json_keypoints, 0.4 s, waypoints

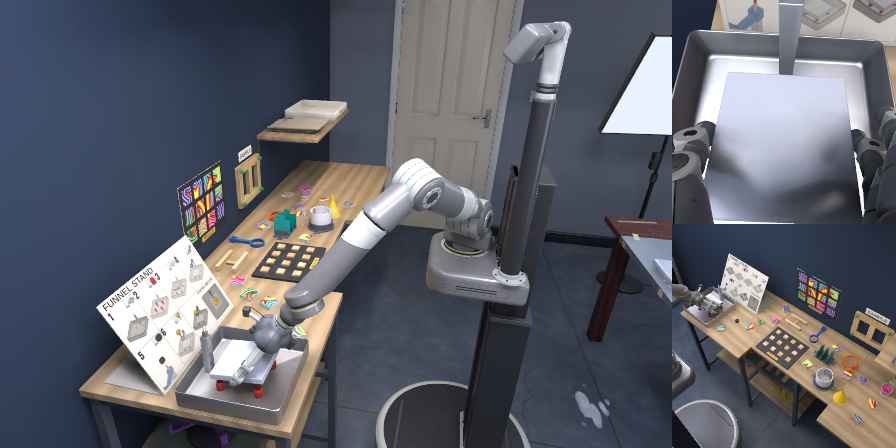R 617 449 75, 60 2 -80, 3 -100 0, 140, tips 0 -84 177, 30 101 174, 0 80 179, -30 100 174. Base. Camera 150 1334 951, 22 -88 -43, -97 -25 1
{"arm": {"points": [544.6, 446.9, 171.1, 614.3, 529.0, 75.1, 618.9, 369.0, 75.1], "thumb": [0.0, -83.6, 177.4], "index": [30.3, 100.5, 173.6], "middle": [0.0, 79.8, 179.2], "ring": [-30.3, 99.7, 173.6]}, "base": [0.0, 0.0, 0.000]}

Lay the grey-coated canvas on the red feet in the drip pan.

{"arm": {"points": [544.2, 446.1, 157.3, 614.1, 520.9, 61.4, 618.3, 375.5, 61.3], "thumb": [0.0, -81.5, 178.4], "index": [30.3, 100.6, 173.6], "middle": [0.0, 76.0, 180.1], "ring": [-30.3, 100.3, 173.8]}}
